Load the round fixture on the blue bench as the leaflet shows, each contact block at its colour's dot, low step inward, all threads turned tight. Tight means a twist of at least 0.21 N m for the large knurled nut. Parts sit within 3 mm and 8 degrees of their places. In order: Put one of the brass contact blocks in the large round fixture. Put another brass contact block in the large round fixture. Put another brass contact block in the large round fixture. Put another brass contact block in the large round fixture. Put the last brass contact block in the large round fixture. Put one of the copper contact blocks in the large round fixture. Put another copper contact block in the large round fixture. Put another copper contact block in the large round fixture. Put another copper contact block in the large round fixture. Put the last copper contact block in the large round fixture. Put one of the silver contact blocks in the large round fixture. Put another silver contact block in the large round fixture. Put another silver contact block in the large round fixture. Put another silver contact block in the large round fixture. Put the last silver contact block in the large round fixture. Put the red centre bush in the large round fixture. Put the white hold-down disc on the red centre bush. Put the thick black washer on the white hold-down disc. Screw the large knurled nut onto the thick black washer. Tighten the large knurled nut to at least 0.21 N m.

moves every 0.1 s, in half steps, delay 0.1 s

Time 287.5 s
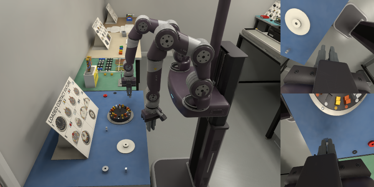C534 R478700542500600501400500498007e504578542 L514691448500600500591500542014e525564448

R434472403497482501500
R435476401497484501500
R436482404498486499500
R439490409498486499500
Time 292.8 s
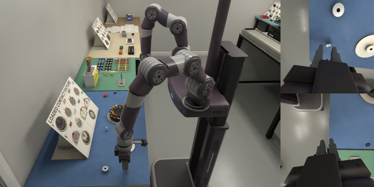C534 R508691558500600500403500477014e520565555 L482706402500600500501500600026e510586417

hold
hold
hold
R501500503 L501498503
hold
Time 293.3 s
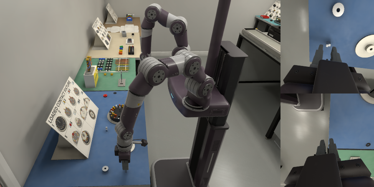C534 R508691558500600500403500477014e520564555 L482706402500600500502500600026e510586417

hold
hold
L504510501
L504522501
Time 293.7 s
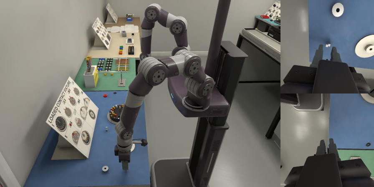C534 R508691558500600500403500477014e520565555 L482706402500600500502500600026e510586417

L502526501500502500500
L500522500
L500516500
L502510501
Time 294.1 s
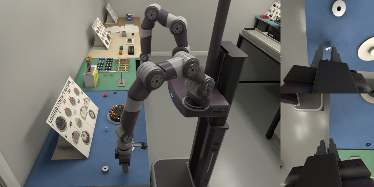C534 R508691558500600500403500477014e520565555 L482712402500600500502500600026e509591417

hold
hold
L502498501500500500474
hold
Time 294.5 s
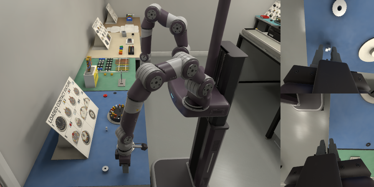C534 R508691558500600500403500477014e520565555 L482713402500600500502500600024e508592416

hold
hold
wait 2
L500480511
L497460527
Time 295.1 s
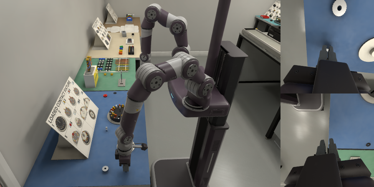C534 R508691558500600500403500477014e520565555 L482712403500600500502500600007e508592416

L491446556
L488440585
L483442602502502501500
L483446609
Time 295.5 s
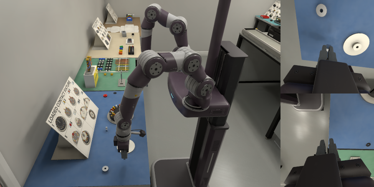C534 R508691558500600500403500477014e520565555 L480701416500600499503501600007e509583425

L485452611503502499500
L484458613503504499500
L481462616
L482466619
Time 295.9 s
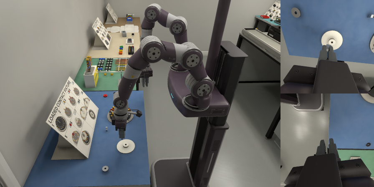C534 R508691559500600500403500477014e520565555 L476691440500600499505501600007e511574441

L482472619502502501500
L482478619504504501500
L482488619504504499500
L482496619
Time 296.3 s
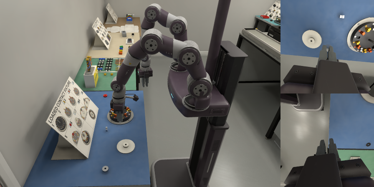C534 R508691559500600500403500477014e520565555 L472686465500600499507501600007e512572456

L483514617502502501500
L483530610502502501500
L488550585
L491562556504502501500
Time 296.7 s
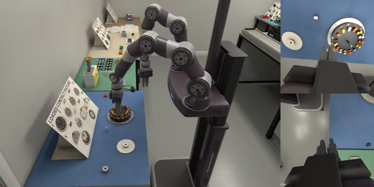C534 R508691559500600500403500477014e520565555 L467690489500600499508501600007e509578470

L496554528
L499536508
L502518501
hold
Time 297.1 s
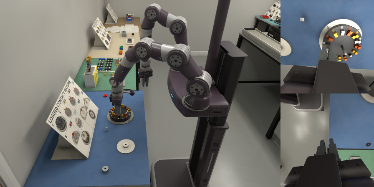C534 R508691559500600500403500477014e520565555 L466700494500600500509500600007e506588476

hold
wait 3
L501500496
L502500494
L501498496
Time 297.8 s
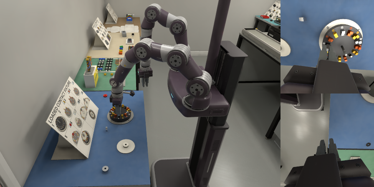C534 R508691559500600500403500477014e520565555 L466701494500600500509500600007e506588476

hold
hold
hold
L503502499
L503508499
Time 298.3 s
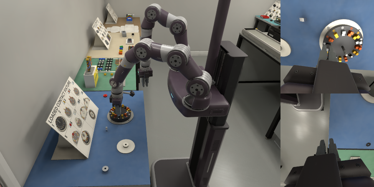C534 R508691559500600500403500477014e520565555 L466701494500600500509500600007e505588476

L503508499
L503508499
L503506497
L503506497
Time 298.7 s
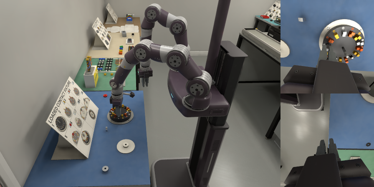C534 R508691559500600500403500477014e520565555 L467703494500600500509500600007e505590476

L503506499
L502508501
L503510499
L501508498
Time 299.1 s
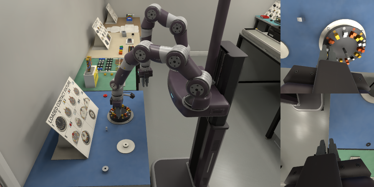C534 R508691559500600500403500477014e520565555 L467705494500600500509500600007e504591476

L501504498
L503500499
hold
hold
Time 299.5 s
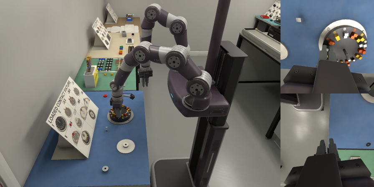C534 R508691559500600500403500477014e520565555 L467706494500600500509500600007e504592476

L503498499500500500510
L503498499500500500507
hold
hold
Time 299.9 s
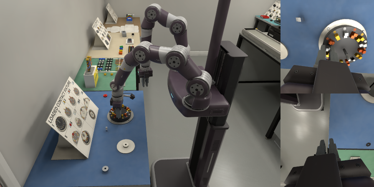C534 R508691559500600500403500477014e520565555 L467706494500600500509500600014e504592476

L501496498500500500512
L496480492500498500500
L489466483500496500500
L468472459500490500500
L445488432500484500500
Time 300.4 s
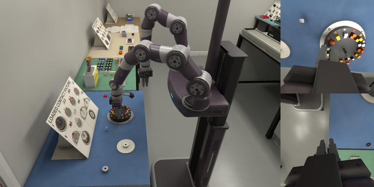C534 R508691559500600500403500477014e520565555 L465703492500600500507500600014e504590475

L435506420500480500500
L438516423500480500500
L457520447499486502500
L478520471
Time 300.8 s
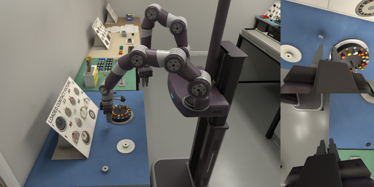C534 R508691559500600500403500477014e520565555 L452703478501600501494500600026e498594465

L493512489499498502500
hold
L501498498
hold
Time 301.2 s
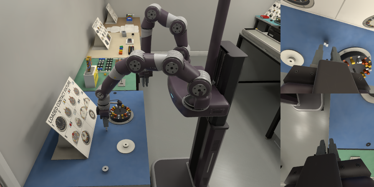C534 R508691559500600500403500477014e520565555 L449706474500600500491500600026e496598463

L501500498
L500510500
L502522501
L503526499
L503522499
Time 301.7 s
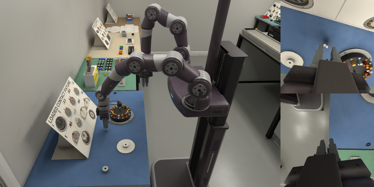C534 R508691559500600500403500477014e520565555 L449709474500600500491500600026e496600463

L501514498
L503508499
L503504499
hold
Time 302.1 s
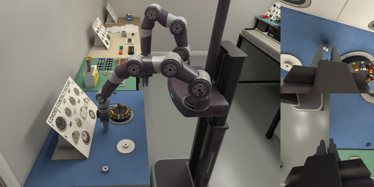C534 R508691559500600500403500477014e520565555 L449712474500600500491500600026e495603464

hold
L503498499500500500474
hold
hold
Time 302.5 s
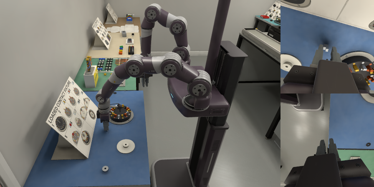C534 R508691559500600500403500477014e520565555 L449713474500600500491500600015e495603464

hold
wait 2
L507478509500504500500
L516458522500510500500
L530436547500520500500
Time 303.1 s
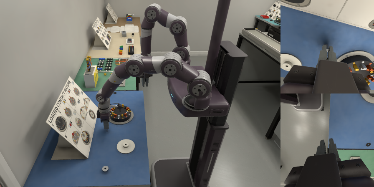C534 R508691559500600500403500477014e520565555 L450711475500600500492500600007e495602464

L545426566500532500500
L553424580498542499500
L556430587499548497500
L558440594501552498500
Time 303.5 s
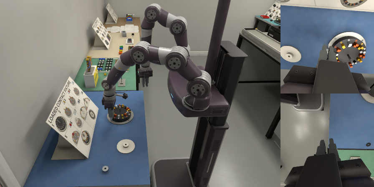C534 R508691559500600500403500477014e520565555 L458697487499600500514501599007e503588471

L561454598501552498500
L560478595501548498500
L556506589501542498500
Re514504496 L545540566501536498500e511510529
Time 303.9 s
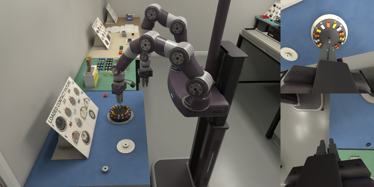C534 R508691559500600500403500477014e520565555 L470688508499600499549501587007e512581482

L528562541502528501500
L514558520502516501500
L506540508
L503520499
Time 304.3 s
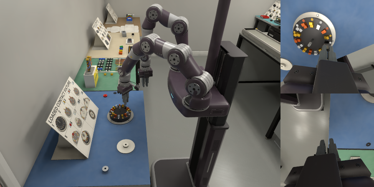C534 R508691559500600500403500477014e521565555 L476698518500600499565501576007e512588490

hold
hold
hold
hold
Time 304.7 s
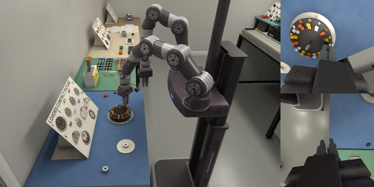C534 R508691559500600500403500477014e521565555 L476701518500600500565500576007e512590491

L503502499
L503508499
L503510499
L503508499
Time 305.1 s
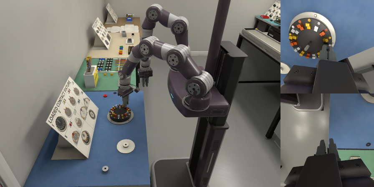C534 R508691559500600500403500477014e521565555 L476702518500600500565500576007e512591491

L503504499
L501504496
L501506496
L503510499
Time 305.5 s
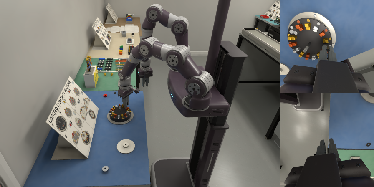C534 R508691559500600500403500477014e521565555 L476704518500600500565500576007e511592491

L503510499
L501508498
L501504498
hold
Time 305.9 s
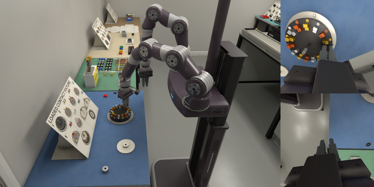C534 R508691559500600500403500477014e521565555 L476706518500600500565500576007e511594492

hold
L503500499500500500510
L503500499500500500507
hold
hold
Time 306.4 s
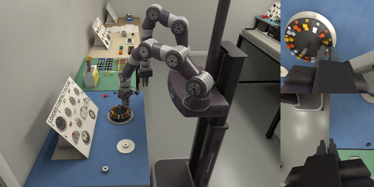C534 R508691559500600500403500477014e521565555 L476706518500600500565500576015e511594492

R490500499500506500532 L505488493
R468502501500514500500 L507470486
R439506504500532500500 L515458463
R409510506500554500500 L529458430
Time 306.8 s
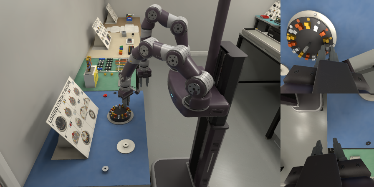C534 R505691559500600500402500482046e520566555 L477704517500600500565500576014e511591491

R391512509502572501500 L538464403
R387514509502584501500 L545470389
R392514507502588501500 L548472386
R397516509501590503500 L549474384
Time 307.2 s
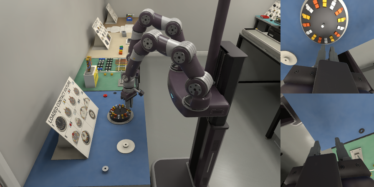C534 R483694561501600500405501531046e509573555 L484696499499600501565500576014e515578480

R399516509501588503500 L549478384
R397518509499588502500 L549480384
R396522508501588503500 L544484391
R391528509501588503500e470540500 L540488402e524482438
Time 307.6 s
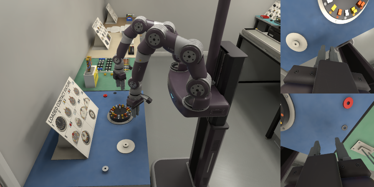C534 R461698563501600500444501583046e499583555 L494691475499600501565500576014e519569465

R397534509501580503500 L533494425
R408540508500566500500 L523502451496500499500
R432540506501546503500 L513508475
R461534503501524504500
